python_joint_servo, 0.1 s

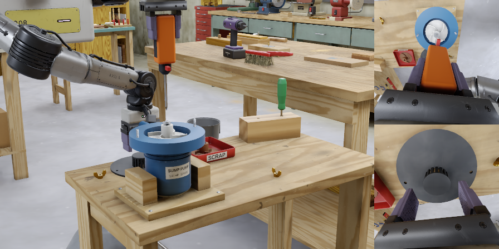R joints 70 -14 -115 87 71 -71 109, 298 182 69, 0 0 -100, 0 -100 0, 75. L joints 97 34 -87 99 96 -96 53, 529 135 400, 1 0 -100, -22 -97 0, 42. Torso joints 396. Base. Camera 1582 -454 526, -82 50 -27, 53 85 -2
right.servo_j([1.221, -0.250, -2.001, 1.521, 1.234, -1.234, 1.898])
right.gripper.move(0.075)
left.servo_j([1.690, 0.588, -1.514, 1.723, 1.680, -1.677, 0.919])
left.gripper.move(0.042)
torso.move(0.396)
base.move(0.000, 0.000, 0.000)

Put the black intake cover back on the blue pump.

right.servo_j([1.209, -0.251, -2.008, 1.508, 1.226, -1.228, 1.893])
left.servo_j([1.685, 0.587, -1.516, 1.722, 1.675, -1.673, 0.917])
left.gripper.move(0.032)
